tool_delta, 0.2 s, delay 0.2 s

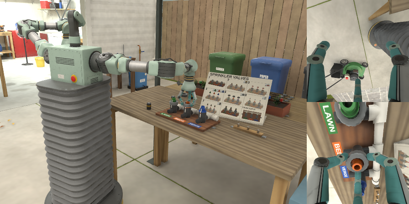R 231 536 1559, 0 100 0, 98 0 18, 51, tips 0 -35 146, 28 16 146, -29 17 145. L -657 331 2012, 0 100 0, 88 0 -47, 142, tips 0 82 147, 71 -41 147, -71 -41 147. Base. Camera 644, 1 32 95, 100 -2 0

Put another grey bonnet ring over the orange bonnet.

R496501503502503500485t500524491i474484487m528481486 L500500500 B500500500
